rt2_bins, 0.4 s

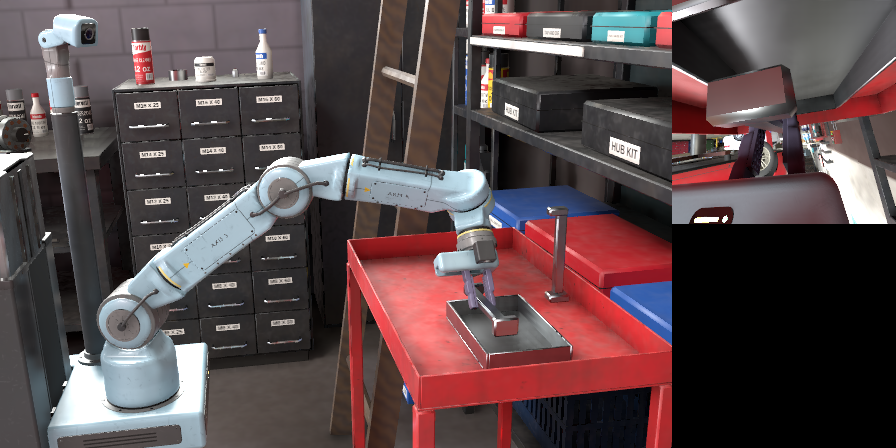R 689 -268 869, 0 -60 -80, 100 0 0, 20. Base. Camera 286 -1366 1349, 13 95 -28, 99 -14 -4

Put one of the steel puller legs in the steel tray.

0 129 126 103 125 128 128 255 128 128 128
